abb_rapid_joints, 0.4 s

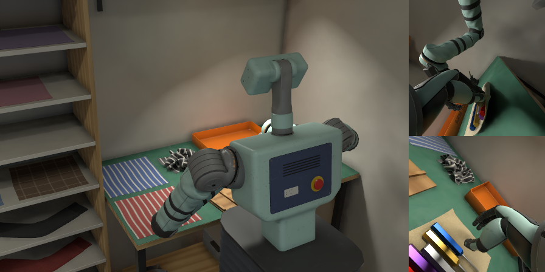R joints 41 60 -41 126 61 -93 87, 477 -205 68, 0 0 -100, 100 9 0, 32, tips 13 17 104, 18 61 105, 3 61 105. L joints 35 22 -58 120 41 -47 10, 334 -128 65, 22 -49 -84, -13 84 -52, 0, tips 13 -35 106, 19 -42 106, 3 -40 105. Torso joints 197. Base. Camera -899 811 1013, 78 -44 -44, -49 -87 2
T_ROB_R: MoveAbsJ [41.1,59.8,-40.7,125.8,61.4,-92.8,87.4], vmax, fine, tool0;
T_ROB_R: g_MoveTo 31.7;
T_ROB_R: Set_thumb [12.6,17.2,104.3];
T_ROB_R: Set_index [17.8,61.5,105.3];
T_ROB_R: Set_middle [3.2,61.4,105.0];
T_ROB_L: MoveAbsJ [35.3,22.3,-57.5,119.8,41.0,-47.2,10.4], vmax, fine, tool0;
T_ROB_L: g_MoveTo 0.0;
T_ROB_L: Set_thumb [13.1,-34.9,105.5];
T_ROB_L: Set_index [18.6,-42.4,105.6];
T_ROB_L: Set_middle [3.3,-39.7,105.1];
Set_torso [197.2];
Set_base [0.0,0.0,0.0];

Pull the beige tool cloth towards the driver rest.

T_ROB_R: g_MoveTo 31.9;
T_ROB_R: Set_thumb [12.6,17.0,104.4];
T_ROB_R: Set_index [17.7,62.0,105.2];
T_ROB_R: Set_middle [3.3,61.5,104.8];
T_ROB_L: MoveAbsJ [37.7,26.9,-63.4,117.7,45.0,-31.4,-0.4], vmax, fine, tool0;
T_ROB_L: Set_thumb [16.6,-65.0,90.6];
T_ROB_L: Set_index [15.3,-23.7,96.3];
T_ROB_L: Set_middle [4.0,-31.2,100.3];
